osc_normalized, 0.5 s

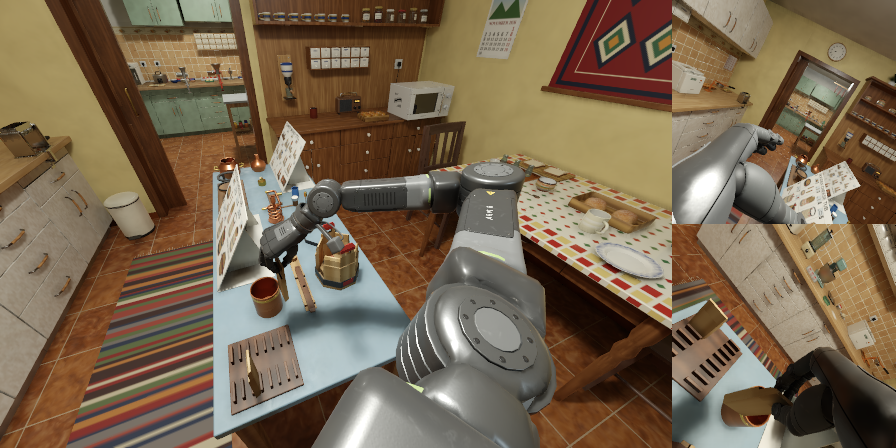R 406 -342 234, 27 -8 -96, 47 88 5, 3, tips 15 37 124, 24 55 125, 6 56 125, -10 42 56, -22 41 51. L 497 11 527, 22 -93 -28, -96 -14 -26, 96, tips 15 12 123, 21 -106 124, 4 -106 125, -13 -107 122, -28 -104 102. Base. Head -55 37. Camera 42 -73 688, 46 -65 -60, -81 -58 0

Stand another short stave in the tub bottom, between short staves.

[0.101, -0.681, -0.247, -0.004, -0.005, 0.082, 0.99, 0.000, 0.000, 0.000, 0.000, 0.000, 0.000, 0.000, 0.000, 0.000, 0.000, 0.000, 0.000, 0.000, 0.000, 0.000, 0.000, 0.000, 0.000, 0.000, 0.000, 0.000, -1.00, 0.000, 0.000, 0.000, 0.000, 0.000, 0.000, 0.000, 0.000, 0.000, 0.000, 0.000, 0.000, 0.000, 0.000, 0.000, 0.000, 0.000, 0.000, 0.000, 0.000]
